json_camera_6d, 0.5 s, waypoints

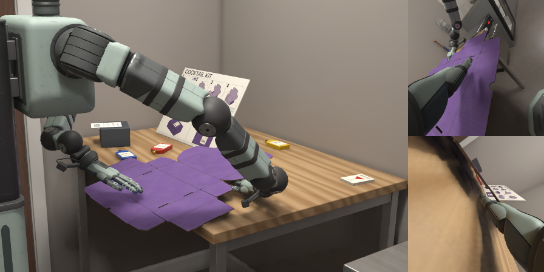R 129 199 1542, 0 78 63, -43 -57 70, 24, tips 46 87 63, 22 121 82, 4 126 89, -14 121 83. L -264 182 1505, 15 98 12, -97 12 20, 25, tips 47 -87 63, 22 -121 81, 4 -129 86, -15 -121 82. Base. Camera 1307, 1 -97 -25
{"right": {"position": [0.129, 0.199, 1.542], "rotation": [-0.903, 0.272, -0.333, -0.430, -0.567, 0.702], "gripper": 0.024, "thumb": [0.046, 0.087, 0.063], "index": [0.022, 0.121, 0.082], "middle": [0.004, 0.126, 0.089], "ring": [-0.014, 0.121, 0.083]}, "left": {"position": [-0.264, 0.182, 1.505], "rotation": [-0.184, 0.150, -0.971, -0.972, 0.118, 0.202], "gripper": 0.025, "thumb": [0.047, -0.087, 0.063], "index": [0.022, -0.121, 0.081], "middle": [0.004, -0.129, 0.086], "ring": [-0.015, -0.121, 0.082]}, "base": [0.000, 0.000, 0.000]}

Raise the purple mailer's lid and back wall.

{"right": {"position": [0.129, 0.199, 1.542], "rotation": [-0.904, 0.270, -0.332, -0.428, -0.568, 0.703], "gripper": 0.025, "thumb": [0.046, 0.087, 0.063], "index": [0.022, 0.121, 0.082], "middle": [0.004, 0.129, 0.086], "ring": [-0.015, 0.122, 0.081]}, "left": {"position": [-0.191, 0.172, 1.543], "rotation": [0.061, 0.134, -0.989, -0.936, 0.352, -0.010], "gripper": 0.025, "thumb": [0.047, -0.087, 0.063], "index": [0.022, -0.121, 0.082], "middle": [0.003, -0.128, 0.086], "ring": [-0.015, -0.122, 0.082]}, "base": [0.000, 0.000, 0.000]}
